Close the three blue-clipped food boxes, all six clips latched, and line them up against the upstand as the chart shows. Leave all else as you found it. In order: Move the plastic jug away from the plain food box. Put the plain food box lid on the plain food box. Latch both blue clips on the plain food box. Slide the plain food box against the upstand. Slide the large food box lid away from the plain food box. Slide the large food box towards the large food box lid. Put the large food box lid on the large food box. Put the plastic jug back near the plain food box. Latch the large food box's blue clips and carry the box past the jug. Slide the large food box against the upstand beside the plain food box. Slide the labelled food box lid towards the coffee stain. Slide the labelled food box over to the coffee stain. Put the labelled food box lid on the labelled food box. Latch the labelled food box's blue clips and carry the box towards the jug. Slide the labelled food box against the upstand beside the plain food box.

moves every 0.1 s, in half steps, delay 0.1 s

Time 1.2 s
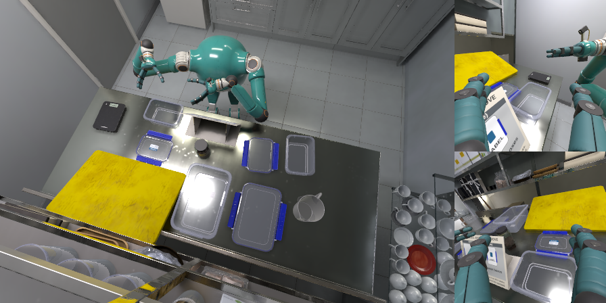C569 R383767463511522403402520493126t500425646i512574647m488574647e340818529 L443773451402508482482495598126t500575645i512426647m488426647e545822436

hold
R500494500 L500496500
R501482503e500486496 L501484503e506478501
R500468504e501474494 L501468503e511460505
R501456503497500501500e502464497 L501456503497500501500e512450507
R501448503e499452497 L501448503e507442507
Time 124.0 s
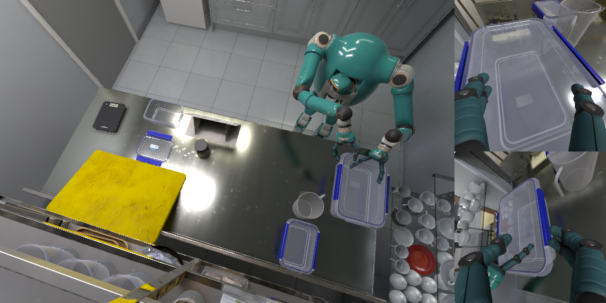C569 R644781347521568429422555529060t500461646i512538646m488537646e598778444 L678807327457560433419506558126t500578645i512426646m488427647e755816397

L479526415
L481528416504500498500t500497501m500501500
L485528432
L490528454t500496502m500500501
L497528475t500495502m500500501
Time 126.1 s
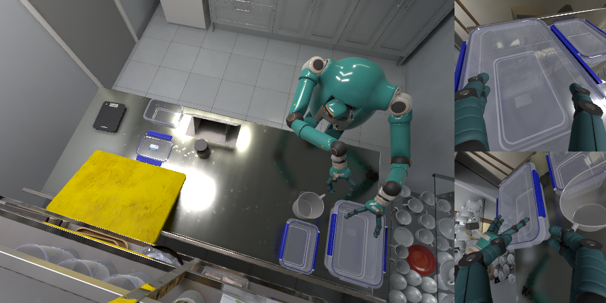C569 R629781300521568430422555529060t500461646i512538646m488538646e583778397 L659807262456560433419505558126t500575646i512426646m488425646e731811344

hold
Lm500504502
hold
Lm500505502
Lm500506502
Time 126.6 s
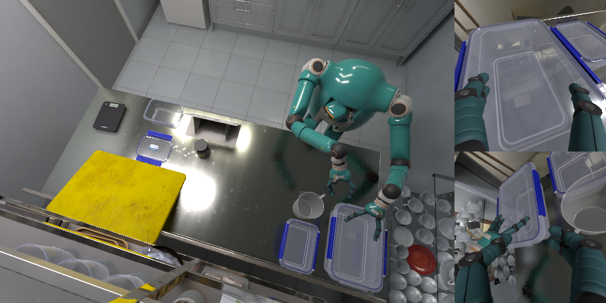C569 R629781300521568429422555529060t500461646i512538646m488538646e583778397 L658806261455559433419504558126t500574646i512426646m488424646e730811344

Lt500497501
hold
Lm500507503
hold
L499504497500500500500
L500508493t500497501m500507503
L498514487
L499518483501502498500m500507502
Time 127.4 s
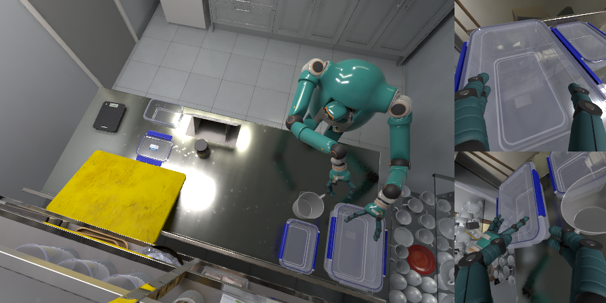C569 R629781300521568429422555529060t500461646i512538646m488538646e583777397 L658806260456559432418505558126t500573646i512426646m488426647e730811344

L496522479t500499501m500506502
L496524476503502499500
L495526478t500498501m500504501
L496528484
L497530486m500503501
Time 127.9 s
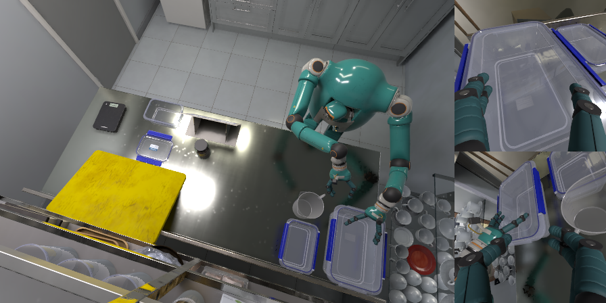C569 R629781300521568429422555529060t500461646i512538646m488538646e583777397 L657806256455558432419506559126t500576645i512426646m488428647e728810342

hold
hold
Lt500495501m500503501
hold
L498528492t500495502m500503502
L498522492m500503502
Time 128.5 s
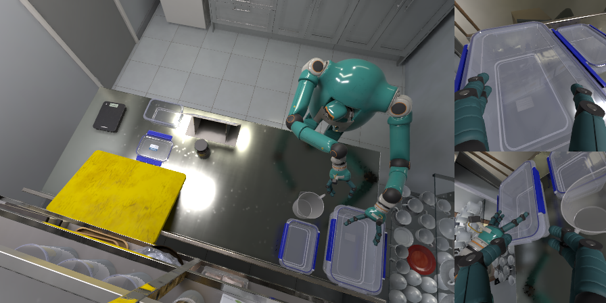C569 R629781300521568429422555529060t500461646i512538646m488538646e583778397 L657806256454558432419505559126t500576644i512426646m488427646e728810342

L500514493t500495502
L503494502t500495502m500503501
R497500498 L507472516
R487498511502500501500 L510448534t500498501
R470498526502500504500t500495500i500505500m500505500 L512440545502500501500t500496499i500505500m500503499
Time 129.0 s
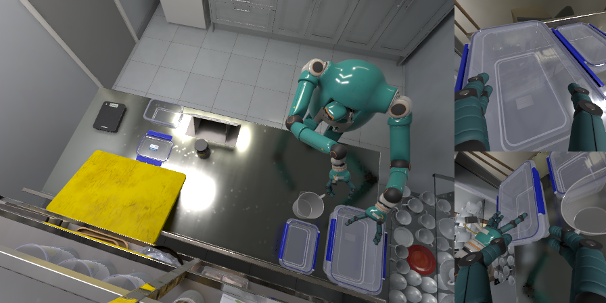C569 R628781300521568430422555529060t500461646i512538646m488537646e582778397 L658802258455559433419505559126t500572647i512426646m488429648e729808341

R446500542504500505500t500491500i500509500m500510500 L511450547t500491499i500512500m500509499
R426500553506500509500 L507462542503502499500t500491499i500512500m500509499
R411500565508500510500m500505500 L505474538504502498500t500492499i500511500m500510499
R404498573510500511500e427502551 L504478535504502498500t500494500i500511500m500510500
R400498575510502511500e428496557 L504478533503502499500t500494500i500511500m500511500
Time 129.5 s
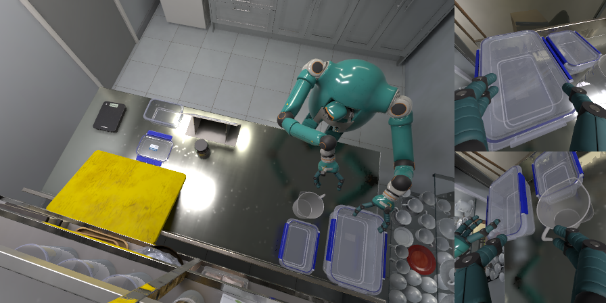C569 R610780314516572433418547532077t500452646i512546646m488546647e566780408 L660790271454561435420504560102t500560646i512441647m488442647e732806340

R399498577510502511500e433498560 L504478533504502500500t500494500i500511500m500511500
R399498577510500511500e438498563 L504480533t500493500i500511500m500511500
R398498576510500511500e442496565 L502482532504502498500t500493500i500504500m500504500
R400496575510500511500 L502478532504502498500t500492500i500504500m500504500
R400498575510500511500 L504478533503502499500t500498500i500501500m500501500e504486493
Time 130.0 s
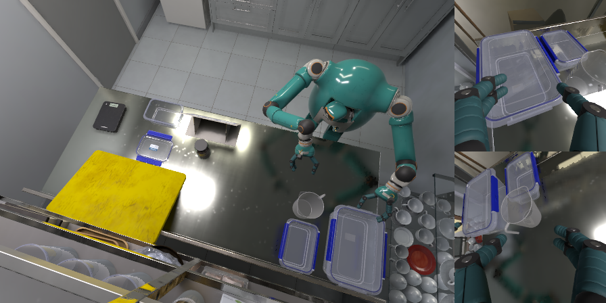C569 R582778336507578438414536536077t500452646i512546646m488546647e549779426 L661783280454562437421503561078t500550646i512455647m488455647e732803339

R399496577510500511500 L504478533503502499500t500497500i500507500m500507500
R400496575509500512500 L504478533504504500500t500499500i500502500m500501500
R398496576509502512500 L504478533t500496500
R400496575510502511500 L503480530504502498500t500493499i500504499m500504499e511476490
R400496575510500511500e470472584 L503478530504502498500t500486499i500510499m500511499e523462489
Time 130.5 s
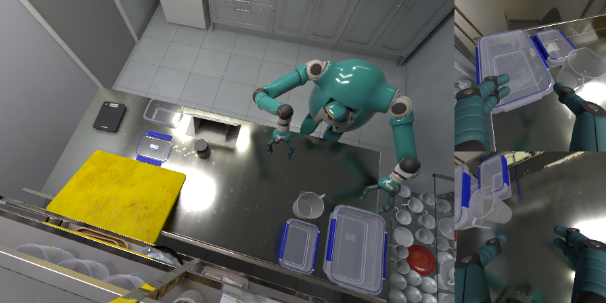C569 R553777357497583444411523539077t500452646i512546646m488546647e538776447 L662777289452564440422501563070t500546646i512458647m488458647e734799337

R403496574510500511500e473460591 L504478533t500498500i500501500m500501500e528460489
R402496576509502512500e480466586 L504478533503502499500t500504500i500495500m500495500e527460491
R400496575509502512500 L504478533504502500500e526460492
R399494577510500511500 L504476533504502500500e525458494
R400496575508500510500 L504478533503504499500e524456496
